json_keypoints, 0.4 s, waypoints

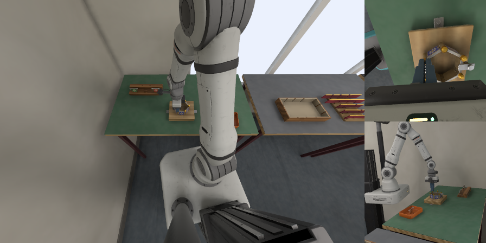R 428 72 88, 0 0 -100, 98 -21 0, 2. Base. Camera -11 136 705, 49 -10 -87, -21 -98 0
{"arm": {"points": [427.4, 71.7, 208.3, 417.2, 73.9, 88.2, 438.3, 69.3, 88.3]}, "base": [0.0, 0.0, 0.000]}

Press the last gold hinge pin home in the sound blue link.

{"arm": {"points": [427.3, 71.4, 209.4, 410.7, 75.0, 89.3, 444.9, 67.6, 89.5]}}
